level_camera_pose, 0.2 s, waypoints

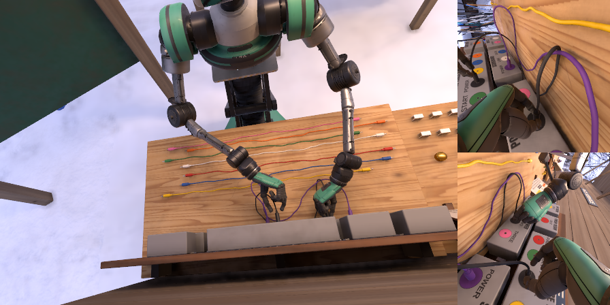R 11 861 116, 9 37 -92, 100 -4 8, 12, tips 16 28 124, 15 65 125, 7 44 71, -10 41 61, -21 39 56. L 202 974 103, 20 56 -81, 98 -16 13, 0, tips 14 -39 124, 15 -62 125, 7 -45 62, -10 -43 56, -22 -42 51. Base. Camera 1021, -17 92 36, 98 18 0
R503715279509537408600496508012t500500500i500500500m500500500r500500500l500500500 L551744276520556419598484513000t500500500i500500500m500500500r500500500l500500500 B500500500

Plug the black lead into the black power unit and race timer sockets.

R503716279509538408600496508012m500500502r500500504l500499503 L551744275520556419598484513001t501485495i502514495r500501501
